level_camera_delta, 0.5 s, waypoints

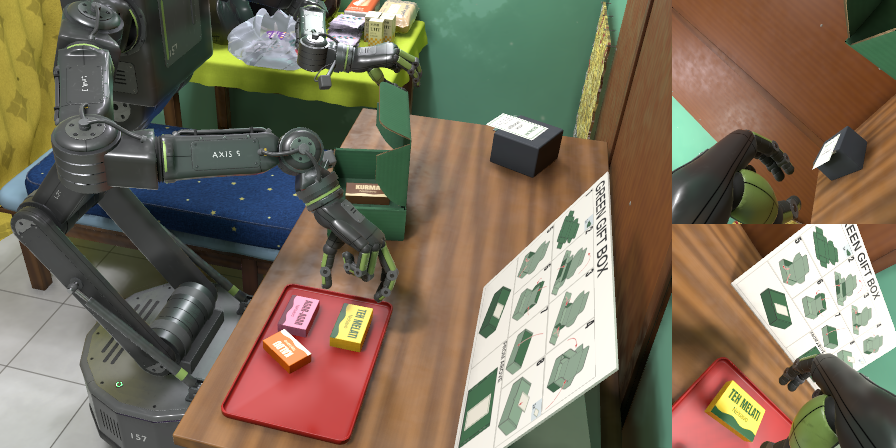R 39 714 866, -10 95 -30, 96 1 -28, 68, tips 15 5 124, 24 88 125, 7 88 126, -10 40 66, -21 39 59. L 172 666 1508, 72 69 9, -69 70 17, 24, tips 15 -27 124, 24 -66 125, 6 -67 125, -10 -41 66, -21 -39 60. Base. Camera 1615, 1 57 82, 100 -2 0

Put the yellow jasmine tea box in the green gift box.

R501579503500498500501t500500500i500501500m500500500r500500500l500500500 L500500500500500500501t500500500i500501501m500500501l501500500 B500500500
